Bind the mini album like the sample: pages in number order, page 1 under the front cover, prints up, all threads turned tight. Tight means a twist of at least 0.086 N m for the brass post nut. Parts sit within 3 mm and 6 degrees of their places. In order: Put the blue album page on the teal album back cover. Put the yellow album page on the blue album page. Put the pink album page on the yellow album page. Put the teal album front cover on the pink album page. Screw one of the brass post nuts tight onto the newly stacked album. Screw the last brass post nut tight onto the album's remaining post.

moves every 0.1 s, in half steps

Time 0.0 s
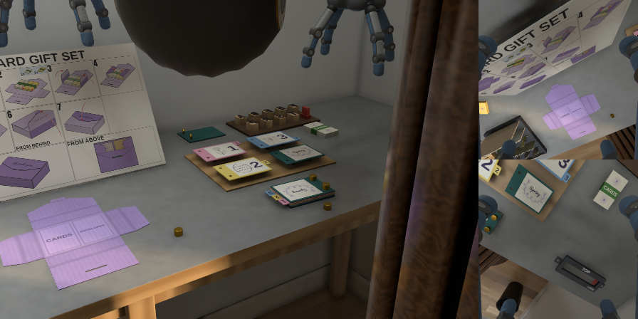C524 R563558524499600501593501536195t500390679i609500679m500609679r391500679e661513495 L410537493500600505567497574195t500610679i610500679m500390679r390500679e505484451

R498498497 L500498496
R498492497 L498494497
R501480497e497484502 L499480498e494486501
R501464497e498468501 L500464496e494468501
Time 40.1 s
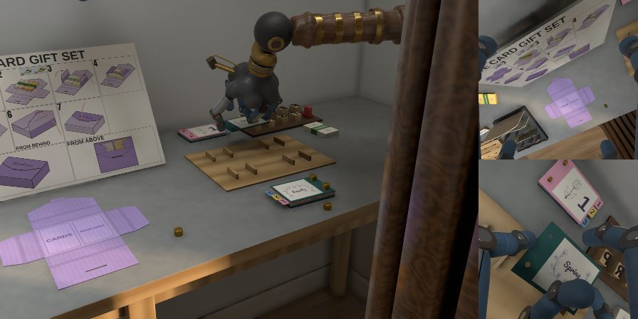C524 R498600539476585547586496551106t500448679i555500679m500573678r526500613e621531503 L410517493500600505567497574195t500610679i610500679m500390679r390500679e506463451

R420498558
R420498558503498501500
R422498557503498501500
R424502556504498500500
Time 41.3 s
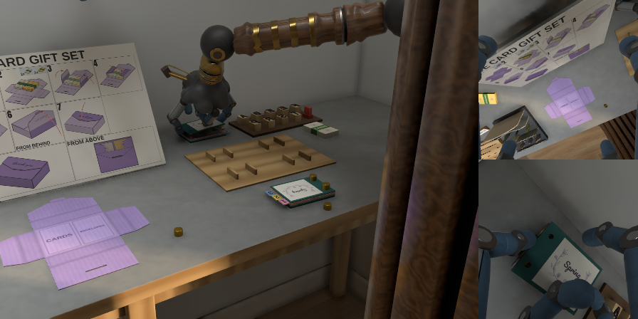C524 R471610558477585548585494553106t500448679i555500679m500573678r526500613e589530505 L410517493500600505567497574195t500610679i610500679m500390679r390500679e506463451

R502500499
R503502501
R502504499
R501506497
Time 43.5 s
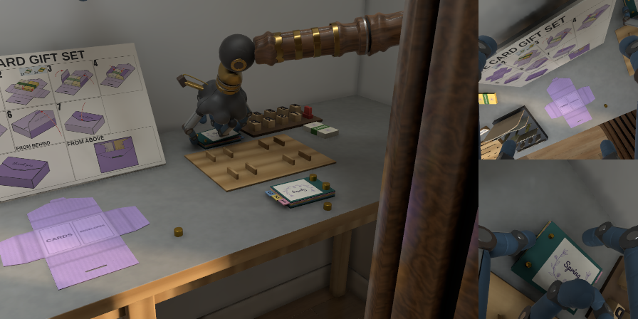C524 R483613547476585548585494553106t500448679i555500679m500573678r526500613e601534504 L410517493500600505567497574195t500610679i610500679m500390679r390500679e506463451

hold
R501498495
R501498497
hold
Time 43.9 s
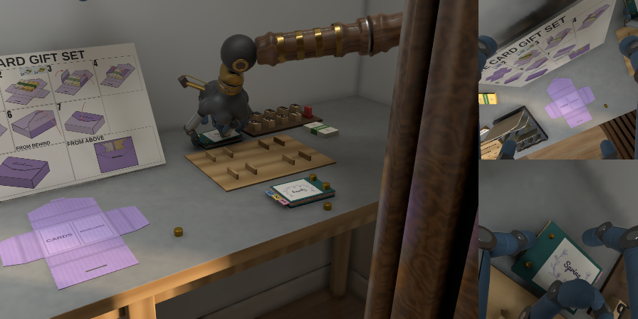C524 R483613546477585548585494553106t500448679i555500679m500573678r526500613e602534503 L410517493500600505567497574195t500610679i610500679m500390679r390500679e506463451

hold
hold
Rt500484499m500512500
Rt500480499m500517499
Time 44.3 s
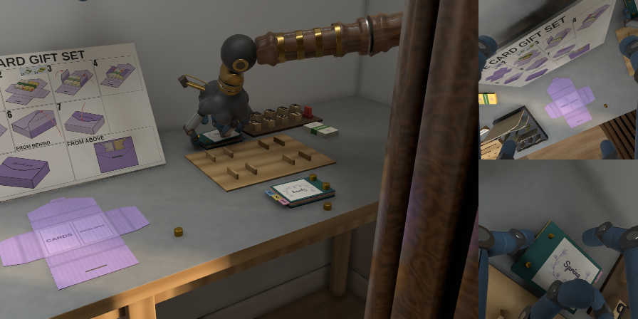C524 R483613546477585548585494553118t500440679i555500679m500577679r526500613e602534503 L410517493500600505567497574195t500610679i610500679m500390679r390500679e506463451

Rt500480499m500517499
Rt500497500m500505500
Rt500507501m500496501
Rt500509501m500494501
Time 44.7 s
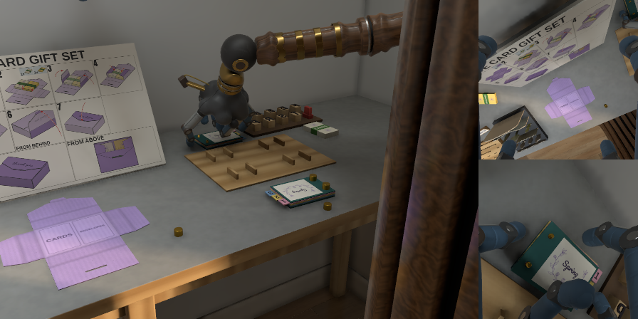C524 R483613546477585548585494553133t500433679i555500679m500586678r526500613e602534503 L410517493500600505567497574195t500610679i610500679m500390679r390500679e506463451

hold
Rt500503500
hold
Rm500499500
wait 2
R499480498t500506500i494500500m500494500r455500563
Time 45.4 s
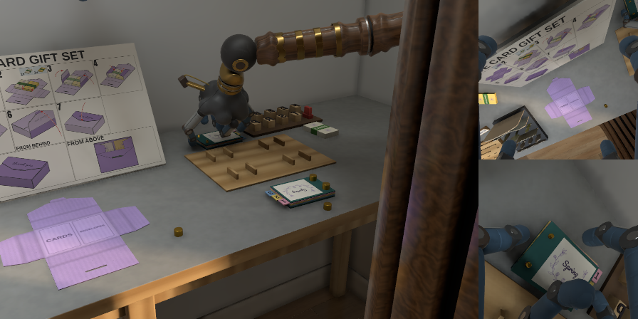C524 R483613546477585548585494553126t500438679i555500679m500583679r526500613e602534503 L410517493500600505567497574195t500610679i610500679m500390679r390500679e506463451

R499458494t500511500i488500500m500489500r449500566
R497436480t500512500i488500500m500488500r453500550
R496428463496500498500t500512500i487500500m500488500
R492446437491500496500t500512500i487500500m500488500
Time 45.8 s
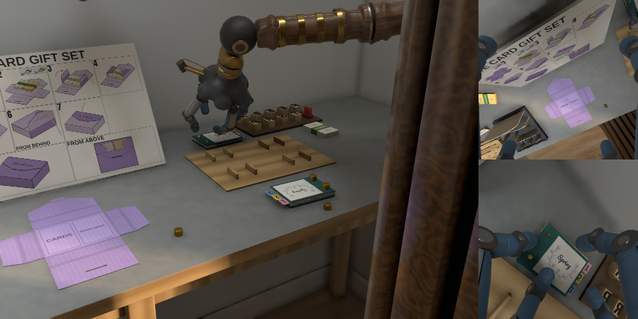C524 R483601543477585547584494553100t500451679i543500679m500570679r478500678e603529506 L410517494500600505567497574195t500610679i610500679m500390679r390500679e506463451

R489472413487502494500t500512500i487500500m500488500
R488490400487502494500t500513500i487500499m500488500e467510496
R486496396487502494500t500512500i494500499m500488500e466516495
R488500395486502492500t500512500i494500500m500488500e464516494
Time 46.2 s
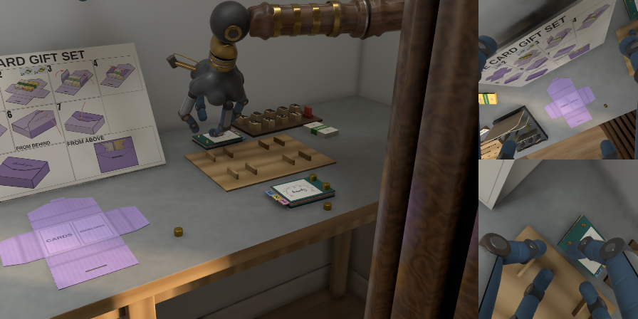C524 R481598522480590539585496553069t500467679i528500679m500556679r476500679e598530506 L409517493500600505567497574195t500610679i610500679m500390679r390500679e506463451

R487498398486502492500t500506500m500488500
R486498396484502493500t500505500i497500500m500488500
R488500395484502493500m500488500
R489500397487502494500m500488500
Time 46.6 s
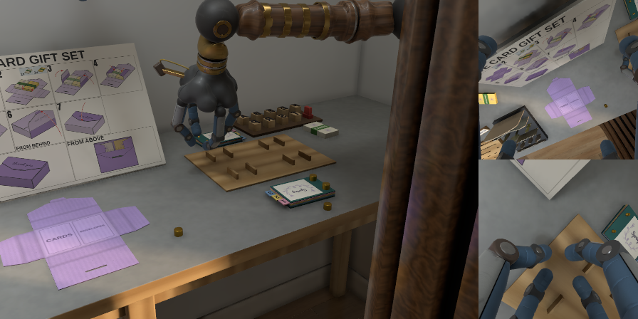C524 R479598500485595529585497552047t500475679i525500679m500541679r476500679e590532504 L410517493500600505567497574195t500610679i610500679m500390679r390500679e506463451

R487498398487502494500m500488500e454522486
R487500398486502492500m500487500e452524482
R488500400486502492500t500502499i496500499m500498499r503500499e451522481
R488498400487502494500t500499500i499500500m500494500r499500500
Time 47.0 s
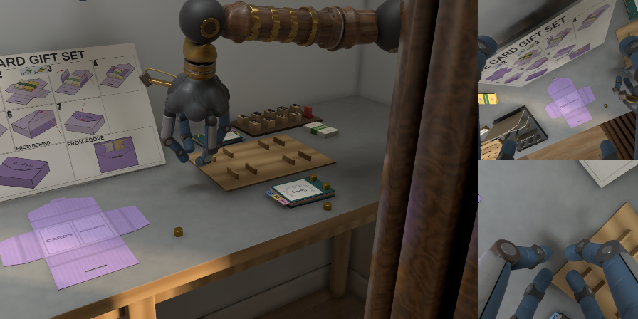C524 R477598478490598520586498551033t500476679i524500679m500528679r476500679e580537500 L409517493500600505567497574195t500610679i610500679m500390679r390500679e506463451

R489500397487502494500t500499500m500496500r499500500
R489500397486502492500i502500500e448502487
R490500399484502493500e446486493
R488500400485502495500i501500500
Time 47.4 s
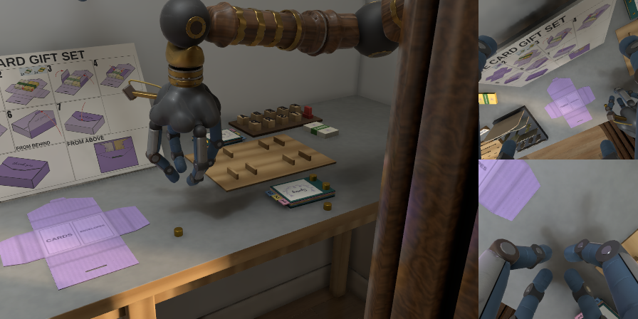C524 R475598455496599510587499550030t500475679i524500678m500525679r475500679e569537497 L409517493500600505567497574195t500610679i610500679m500390679r390500679e506463451

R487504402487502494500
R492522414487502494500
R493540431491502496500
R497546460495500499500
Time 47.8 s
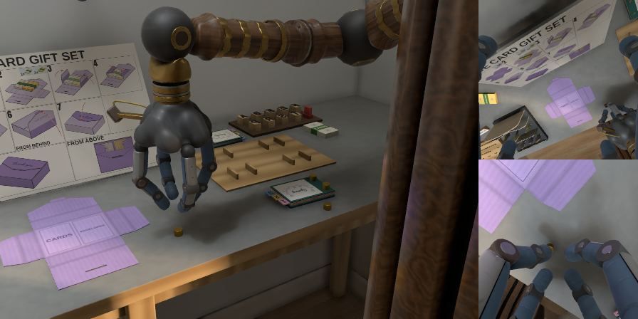C524 R473603436500600502588499548030t500475679i525500679m500525679r475500679e560542491 L409517493500600505567497574195t500610679i610500679m500390679r390500679e506463451

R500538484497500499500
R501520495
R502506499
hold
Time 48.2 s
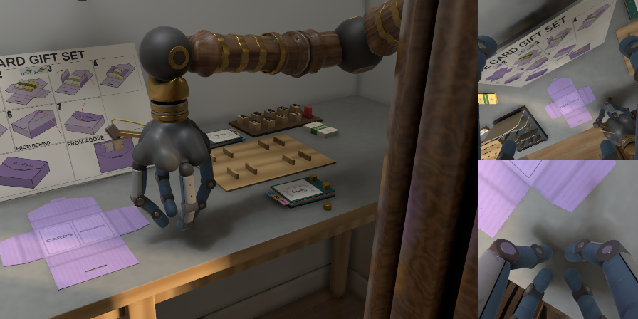C524 R473608434500600500588500548030t500475679i525500679m500525679r475500679e560544490 L409517493500600505567497574195t500610679i610500679m500390679r390500679e506463451

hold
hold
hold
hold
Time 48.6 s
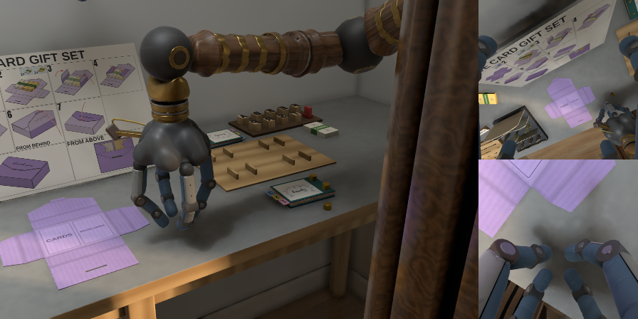C524 R473608434500600500588500548030t500475679i525500679m500525679r475500679e560544490 L409517493500600505567497574195t500610679i610500679m500390679r390500679e506463451

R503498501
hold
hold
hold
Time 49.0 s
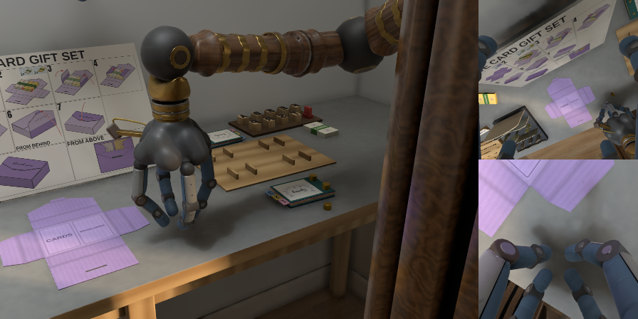C524 R473608435500600500588500548030t500475679i525500679m500525679r475500679e560544490 L409517493500600505567497574195t500610679i610500679m500390679r390500679e506463451

R501482502
R503468510500502500500e504494507
R511464533500510500500e523494514
R520472556500516500500e540492520
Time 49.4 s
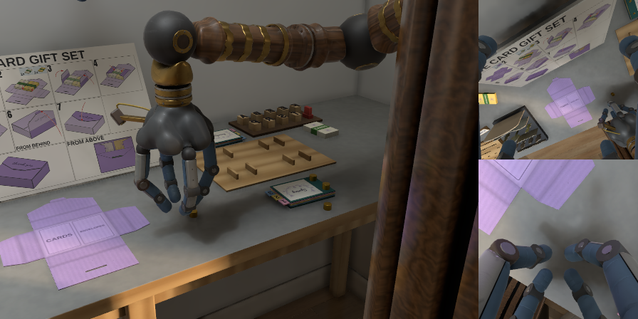C524 R474602440500600500590500544030t500475679i525500679m500525679r475500679e562543492 L409517493500600505567497574195t500610679i610500679m500390679r390500679e506464451

R524496567500518500500e551498518
R523522561500516500500e548508510
R514532538500510500500e532514502
R507530515
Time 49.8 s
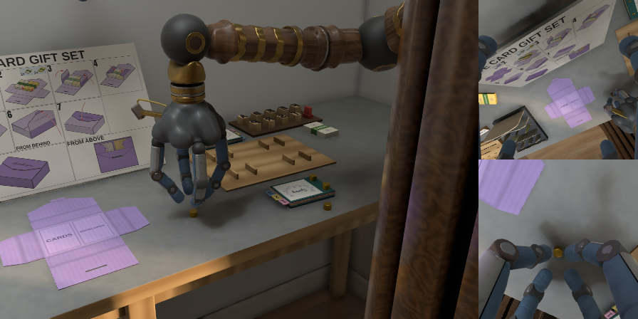C524 R478607451500600500594500535030t500475679i525500679m500525679r475500679e572544494 L410517494500600505567497574195t500610679i610500679m500390679r390500679e506463451

R500518500
hold
hold
hold
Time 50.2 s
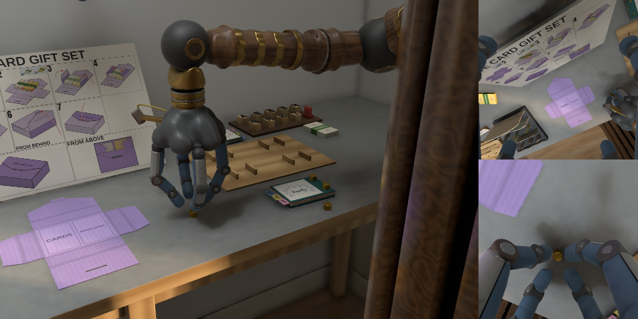C524 R478608451500600500594500535030t500475679i525500679m500525679r475500679e572545494 L409517493500600505567497574195t500610679i610500679m500390679r390500679e506463451

R503514498
R502528496
R502530496
R501522497
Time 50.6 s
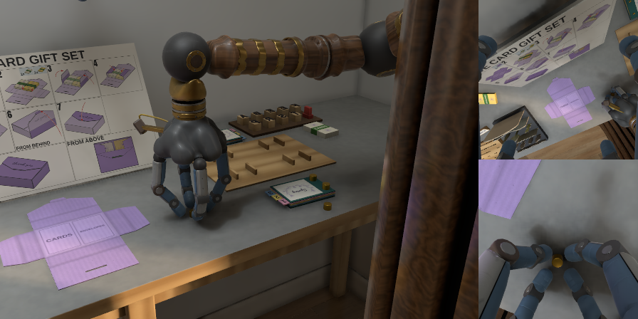C524 R478614451500600500594500535030t500475679i525500679m500525679r475500679e573547493 L409517493500600505567497574195t500610679i610500679m500390679r390500679e506464451

R501510497
hold
hold
Rt500503500i498500500m500497500r502500500
Rt500505500i496500500m500495500r505500500
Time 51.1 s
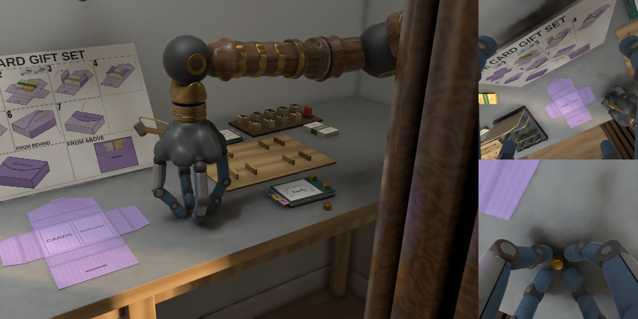C524 R478614451500600500594500535027t500477679i524500679m500523679r476500679e573547493 L409517493500600505567497574195t500610679i610500679m500390679r390500679e506464451

Rt500505500i495500500m500495500
Rt500505500i495500500m500495500r505500500
Rt500505500i495500500m500495500r505500500
Rt500505500i495500500m500495500r505500500
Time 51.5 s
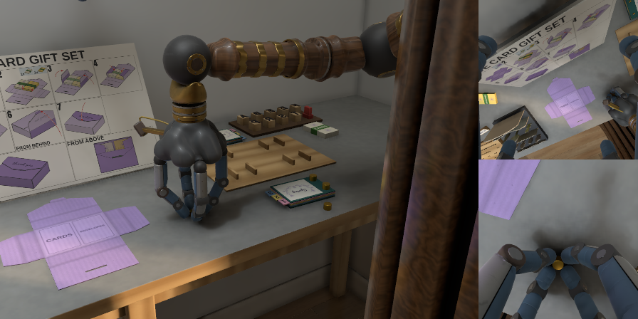C524 R478614451500600500594500535015t500483679i518500679m500517679r482500679e573547493 L409517493500600505567497574195t500610679i610500679m500390679r390500679e506464451

Rt500505500i495500500m500495500r505500500
Rt500501500i495500500m500499500r506500500
Rt500502499i498500499m500497499r502500499
Rt500507496i492500495m500490495r508500495
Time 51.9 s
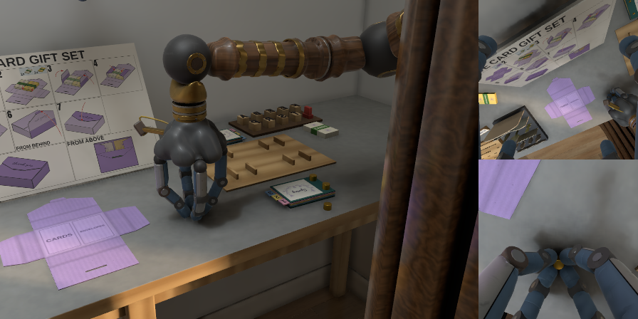C524 R478614451500600500594500535013t500484680i516500680m500517680r484500680e573547493 L409517493500600505567497574195t500610679i610500679m500390679r390500679e506464451

Rt500511494i485500491m500484491r514500491
Rt500513492i482500489m500481488r518500489
R499498498
R501482497m500482489
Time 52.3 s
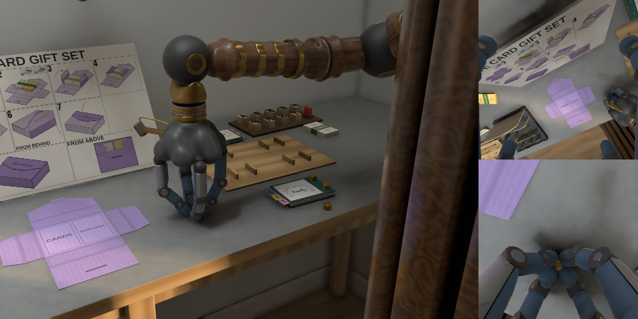C524 R478614451500600500594500535010t500486679i515500678m500515679r485500679e573547493 L409517493500600505567497574195t500610679i610500679m500390679r390500679e506464451

R500458500
R500434512501504502500
R500424531503508505500e508474516
R500444561507514515500e538486517
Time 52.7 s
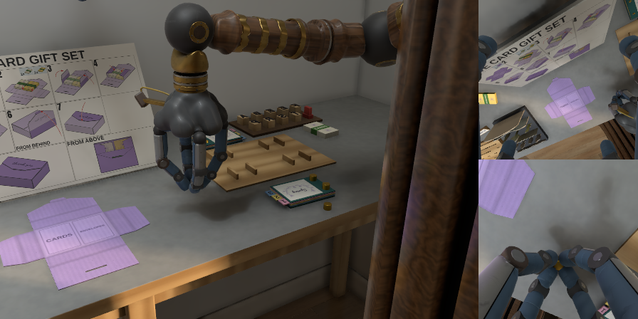C524 R478600456496600502595503531010t500486679i515500678m500515679r485500679e574542496 L409517493500600505567497574195t500610679i610500679m500390679r390500679e506463451

R498474585512518523500e563496515
R499490599515522528500e579506511
R500496600517522532500e582514504
R499500599519522531500e578518497
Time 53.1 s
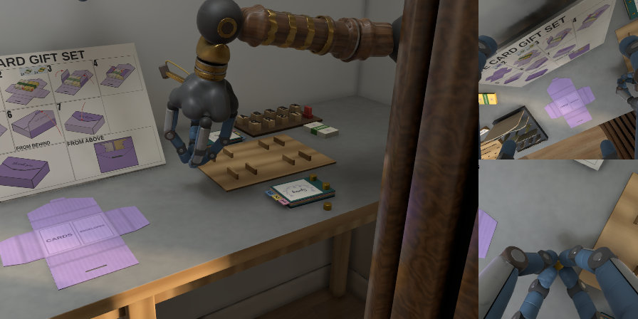C524 R477598478476596515596521517010t500486679i515500678m500515679r485500679e589543499 L410517493500600505567497574195t500610679i610500679m500390679r390500679e506464451

R499502599517522527500
R497500600511522519500
R496500601507522512500
R492500603500522504500
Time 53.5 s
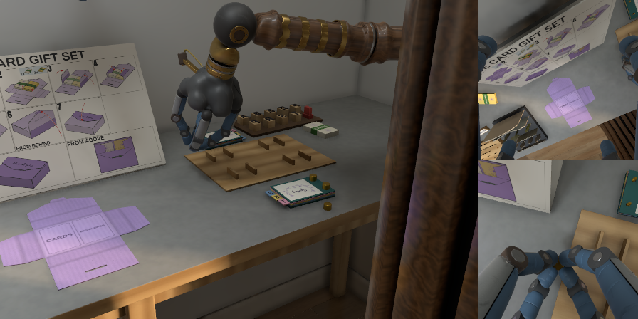C524 R476598501468591526595532503010t500486679i515500678m500515679r485500679e600545498 L410517493500600505567497574195t500610679i610500679m500390679r390500679e506463451

R492498603492524495500
R492498603486522488500
R491496601481522484500
R492496594479522480500
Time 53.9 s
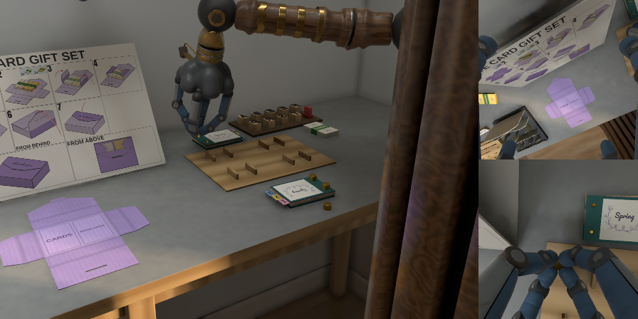C524 R474598524482597518596521483010t500486679i515500678m500515679r485500679e592538501 L409517494500600505567497574195t500610679i610500679m500390679r390500679e506463451

R493496589478520479500
R493496581480518482500e417460506
R495498576482516485500e420464499
R495502569486514488500i484499490m501482489r517501489e415466495
